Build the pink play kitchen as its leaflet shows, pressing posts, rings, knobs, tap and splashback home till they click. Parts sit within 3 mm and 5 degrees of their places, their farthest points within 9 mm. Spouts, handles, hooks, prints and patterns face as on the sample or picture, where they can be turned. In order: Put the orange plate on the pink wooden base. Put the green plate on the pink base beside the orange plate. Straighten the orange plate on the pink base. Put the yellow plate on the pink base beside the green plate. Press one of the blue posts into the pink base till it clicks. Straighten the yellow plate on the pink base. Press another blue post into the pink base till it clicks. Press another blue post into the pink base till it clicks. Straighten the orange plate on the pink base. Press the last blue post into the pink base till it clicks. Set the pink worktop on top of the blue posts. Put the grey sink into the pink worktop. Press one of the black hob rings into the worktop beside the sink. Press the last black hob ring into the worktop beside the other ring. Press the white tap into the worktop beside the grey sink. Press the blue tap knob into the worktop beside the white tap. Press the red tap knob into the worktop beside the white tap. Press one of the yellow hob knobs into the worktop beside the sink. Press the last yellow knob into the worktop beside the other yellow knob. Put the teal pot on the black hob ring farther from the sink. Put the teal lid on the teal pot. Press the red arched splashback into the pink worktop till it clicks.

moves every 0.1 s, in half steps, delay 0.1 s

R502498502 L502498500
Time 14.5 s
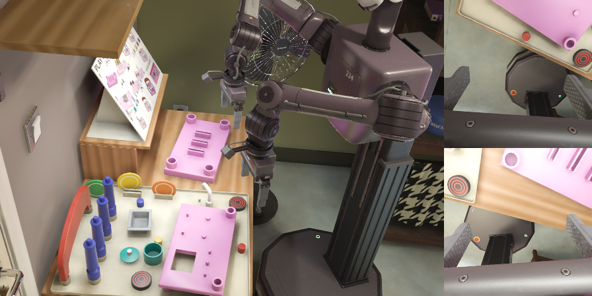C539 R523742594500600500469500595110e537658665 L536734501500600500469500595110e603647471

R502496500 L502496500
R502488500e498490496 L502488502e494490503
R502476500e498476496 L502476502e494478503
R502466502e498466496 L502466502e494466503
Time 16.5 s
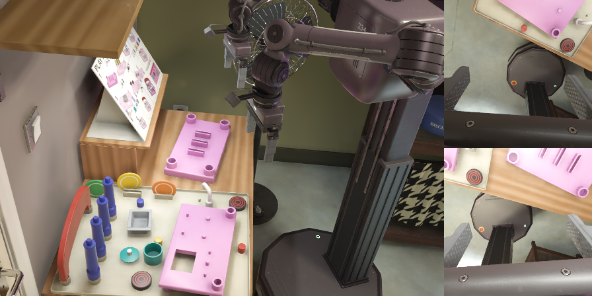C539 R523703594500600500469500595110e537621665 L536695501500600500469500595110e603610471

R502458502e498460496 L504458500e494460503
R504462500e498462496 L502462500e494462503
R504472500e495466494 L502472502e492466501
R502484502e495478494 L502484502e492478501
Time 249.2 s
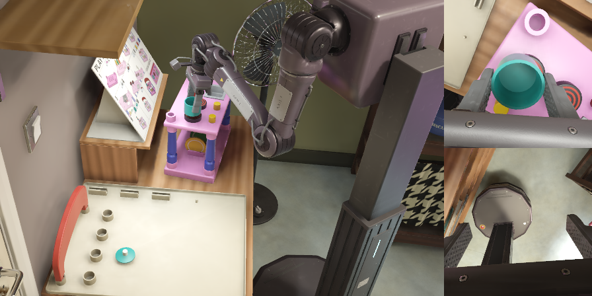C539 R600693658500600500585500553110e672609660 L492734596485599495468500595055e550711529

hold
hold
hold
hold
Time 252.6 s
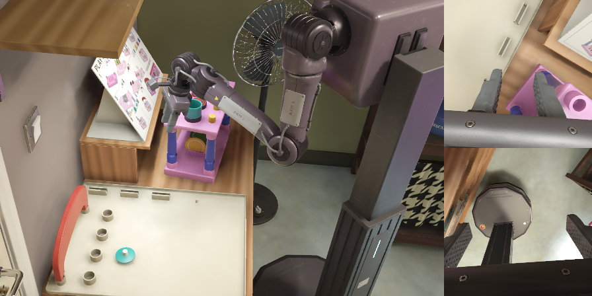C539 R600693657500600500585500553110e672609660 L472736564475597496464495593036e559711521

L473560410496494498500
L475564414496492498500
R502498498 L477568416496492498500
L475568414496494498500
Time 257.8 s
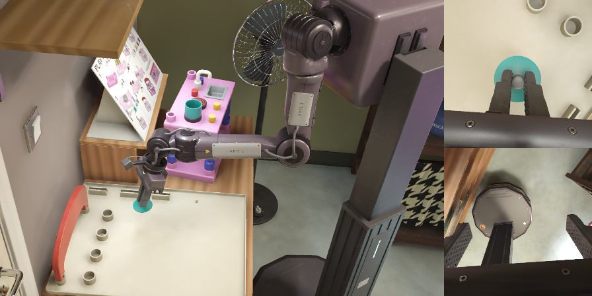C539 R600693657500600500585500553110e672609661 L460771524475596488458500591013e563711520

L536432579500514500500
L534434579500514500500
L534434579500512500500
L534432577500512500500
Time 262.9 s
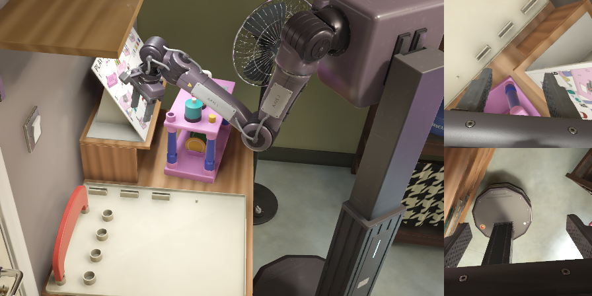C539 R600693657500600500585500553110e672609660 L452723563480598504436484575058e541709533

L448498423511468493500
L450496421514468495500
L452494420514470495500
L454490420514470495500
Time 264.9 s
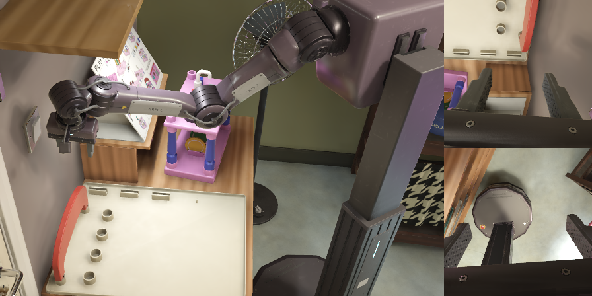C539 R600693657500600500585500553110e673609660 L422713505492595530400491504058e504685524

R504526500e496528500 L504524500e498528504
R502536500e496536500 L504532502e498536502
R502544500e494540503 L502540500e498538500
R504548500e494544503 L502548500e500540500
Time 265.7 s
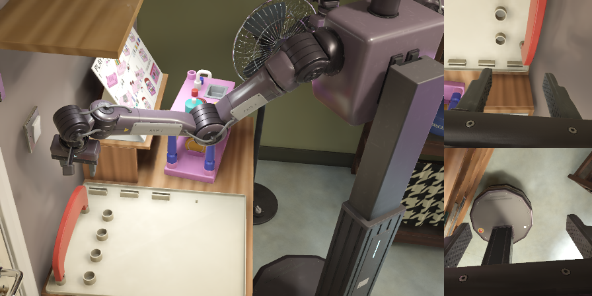C539 R600710657500600500585500553110e672624661 L422730505492595530400491504058e505700525

R504538500e496538500 L504536500e498538500
R502538500e496538500 L502536500e498538500
R502538500e494540501 L502538500e498538500
R502540500e496542500 L502538500e498538502
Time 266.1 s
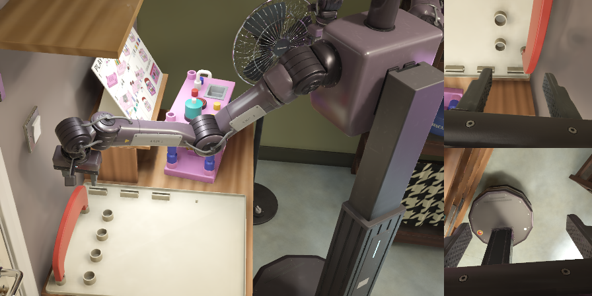C539 R600719657500600500585500553110e672633661 L422739505492595530400491504058e505709525

R504540498e496542500 L504538500e498540502
R504540498e496542500 L504538500e498540500
R504538500e496540500 L504538498e498538500
R504540500e496540500 L504538498e498538500
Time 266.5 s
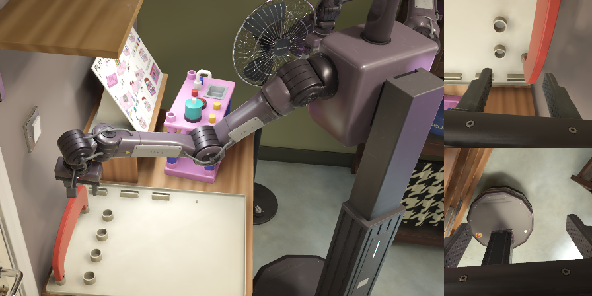C539 R600728657500600500585500553110e672642661 L422748505493595530400491504058e505718525

R504540500e496540500 L502538500e498538500
R502540500e496540500 L502538500e498538500
R502538500e496540500 L502536500e498538500
R504536500e496540500 L504534500e498538500
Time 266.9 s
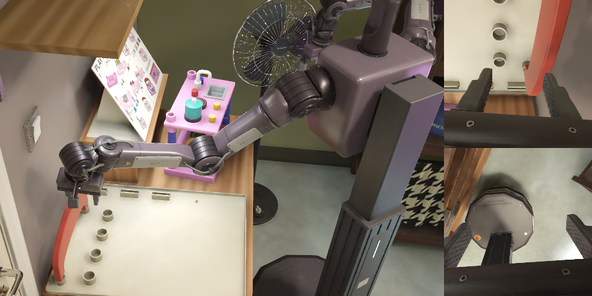C539 R600738657500600500585500553110e672651661 L422757505493595530400491504058e505727525

R504528498e498536498 L504528500e498536500
R502520498e498526498 L504518500e496528500
Re496512498 L502506500e496512500
hold
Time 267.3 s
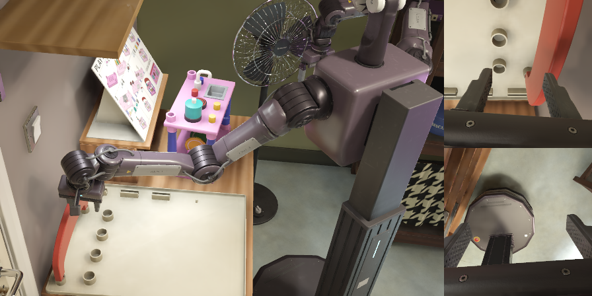C539 R600743657500600500585500553110e672659660 L422762505492595530400491504058e504735525

R504500500
hold
hold
L487498493
L469496489500502500500
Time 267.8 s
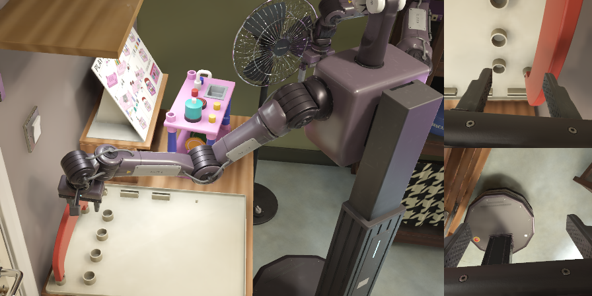C539 R600743657500600500585500553110e672659660 L422762505492595530400491504058e504735525

L459498488
L461504492
L476516500
L493528507
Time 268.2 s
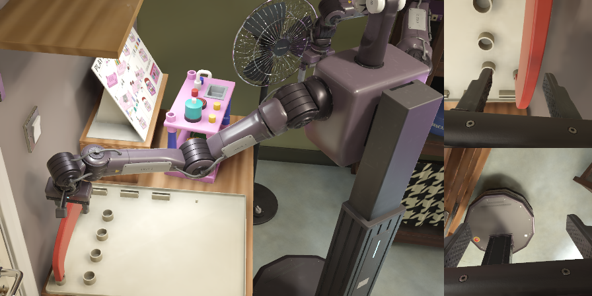C539 R600743657500600500585500553110e672659660 L413763503493595530400492505058e498726522

L499534512
L501534512
L501536512
L499536510
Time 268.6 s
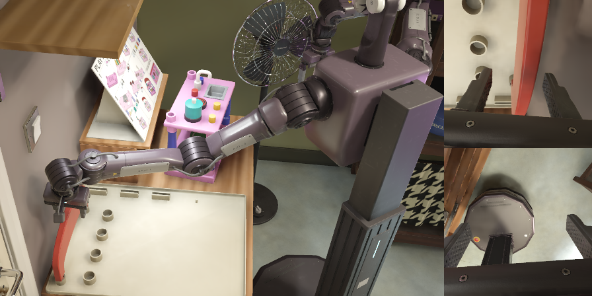C539 R600743657500600500585500553110e673659660 L412769505493595530400491505058e498727523

L499534510
L501534512
L501530510
L501522508
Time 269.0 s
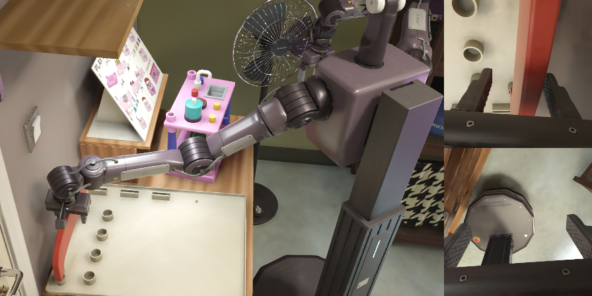C539 R600743657500600500585500553110e673659660 L411779507493595530400491504058e499727524

L502510504
hold
hold
hold
hold
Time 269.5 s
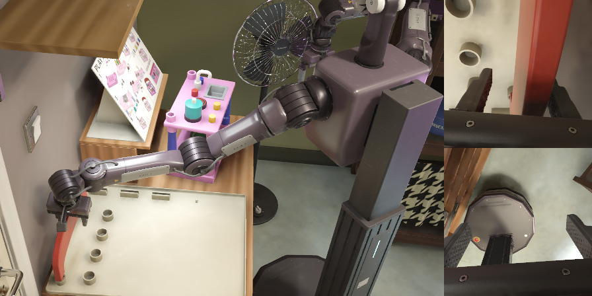C539 R600743657500600500585500553110e673659660 L411782509493595530401491504058e499728525

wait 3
L504496500500500500460
L504496500500500500460
L504498500500500500460
hold
L502498500500500500461
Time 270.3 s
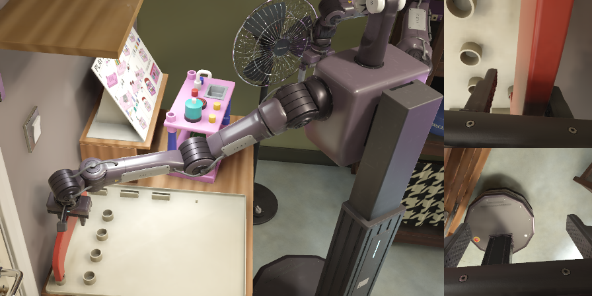C539 R600743657500600500585500553110e673659660 L411782508493595530400491504040e499728525

hold
hold
hold
hold
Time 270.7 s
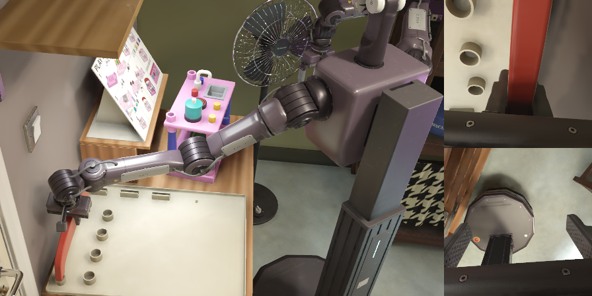C539 R600743657500600500585500553110e673659660 L411782509493595530400491504018e499728525

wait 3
L504482500
L504466500
L508460499
L514462503
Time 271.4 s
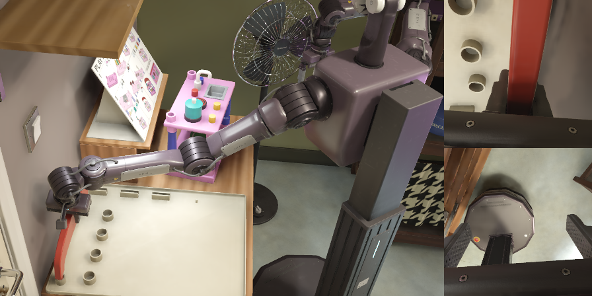C539 R600743657500600500585500553110e673659660 L411780508493595530400491504018e499728525

L531476505
L547490507
L545498508
L533498505
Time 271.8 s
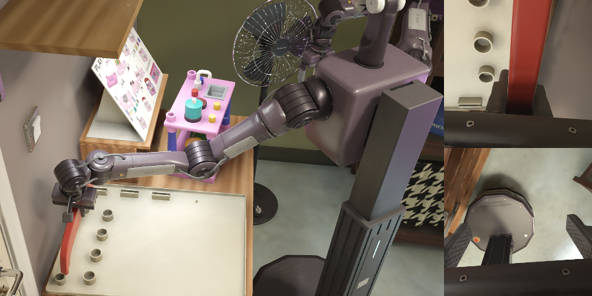C539 R600743657500600500585500553110e673659660 L415774509493595530400491504018e503734527

L518498502
hold
hold
hold
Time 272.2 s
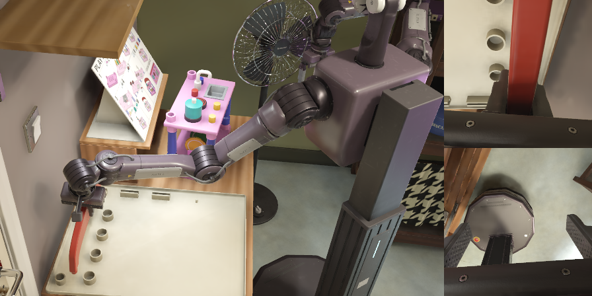C539 R600743657500600500585500553110e672659660 L421774510493595530400491504018e506737528

L504494500
R504494500 L504490500
R504484500e496486500 L502482500e498484502
R502472500e494472503 L502470498e498468502
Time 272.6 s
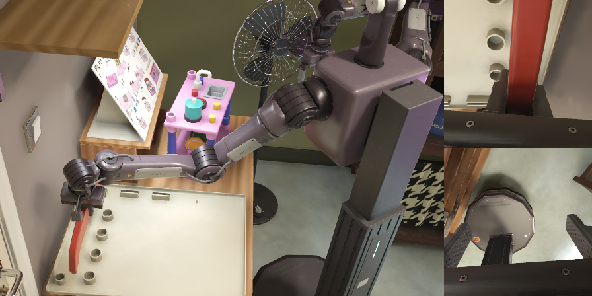C539 R600743657500600500585500553110e673659660 L421773510493595530400491504018e506737528

R502462498e494462503 L504460498e500458502
R504456498e496456500 L504454500e498456500
R504448500e498454498 L502444500e496456498
R504452500e496458500 L502448500e496458498
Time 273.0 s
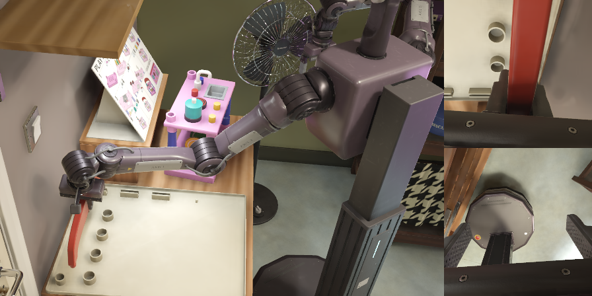C539 R600735657500600500585500553110e673651660 L421765510493595530400491504018e506730528

R504458500e496462500 L504456500e498458500
R504460500e494460503 L504460500e500458502
R502460500e494458501 L502458500e498456502
R502458500e494458501 L502456500e498456500
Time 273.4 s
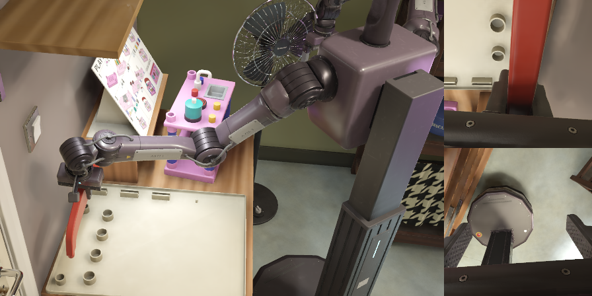C539 R600725657500600500585500553110e673642660 L421755510493595530400491504018e506721528

R504456498e496458500 L504454498e498458500
R504460498e496460500 L504456498e498458500
R504460500e496460500 L504458500e498458500
R504460500e496460500 L502458500e498458500
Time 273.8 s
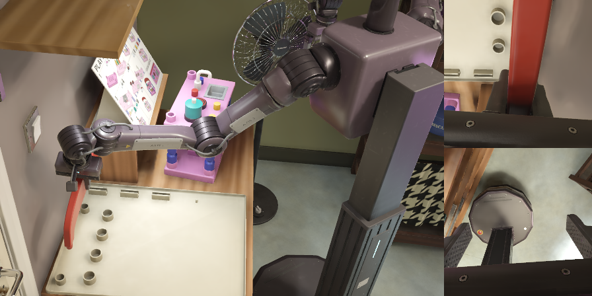C539 R600717657500600500585500553110e673633660 L421747510493595530400491505018e506711528

R504462500e494462503 L502460500e498460500
R504462500e494462503 L504460500e498460500
R504460500e494460503 L504456500e498458500
R504458498e494460501 L504456500e498458500
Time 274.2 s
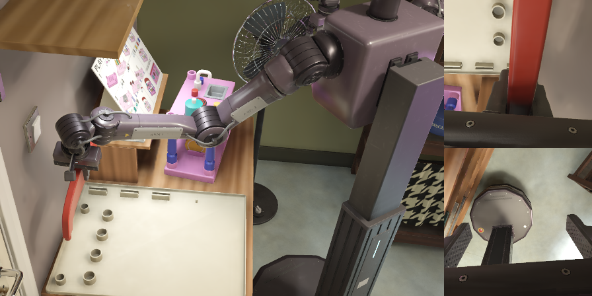C539 R600707657500600500585500553110e673624660 L421738510493595530400491504018e506703528

R504458498e494460501 L504456500e498458500
R502460500e494460501 L504458500e498458500
R502462500e494462503 L502460500e498458502
R504468500e494464503 L502466498e498460502
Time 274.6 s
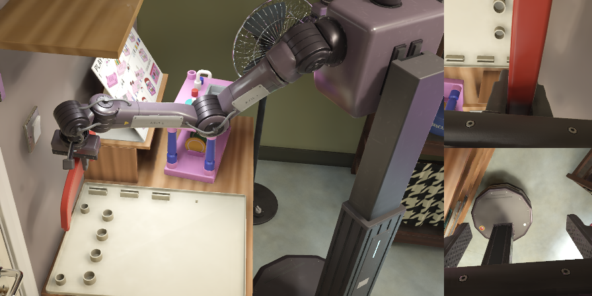C539 R600698657500600500585500553110e673615660 L421729510493595530400491504018e506694528

R504480500e494472503 L504476500e500468502
R504490498 L504488500e500484502
Le498494500
R504498500
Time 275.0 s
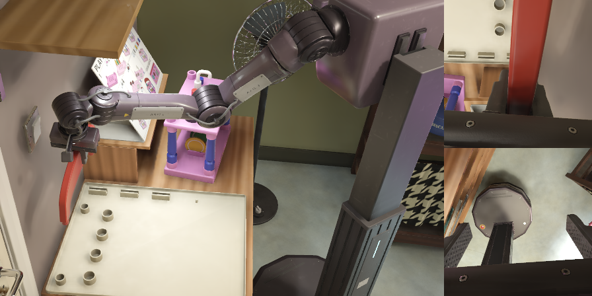C539 R600693657500600500585500553110e672609660 L421724510493595530400491505018e506688529

hold
hold
L521496506500502504500
L538498514499504508500
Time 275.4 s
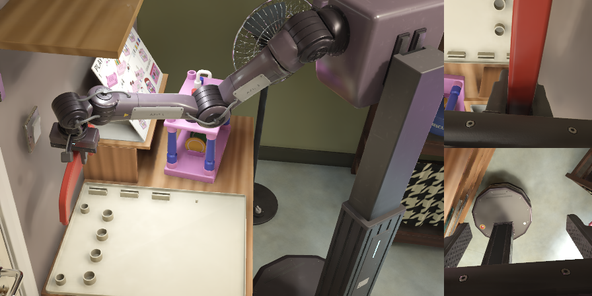C539 R600693657500600500585500553110e673609660 L421724510493595530400491504018e506688529

L559502528499504510500
L574502539497504512500
L585502546497506514500
L588500553499506514500
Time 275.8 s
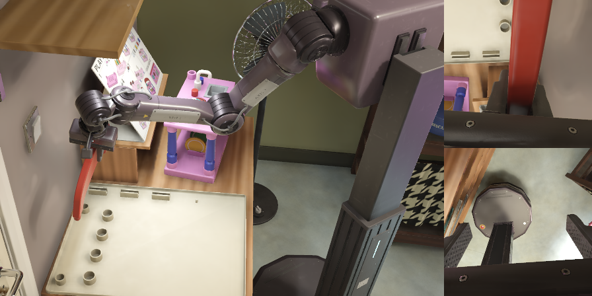C539 R600693657500600500585500553110e673609660 L430725515487595529401485507018e518698535

L584500560501506512500
L579498566501506508500
L570492575503504506500
L563488582504502502500
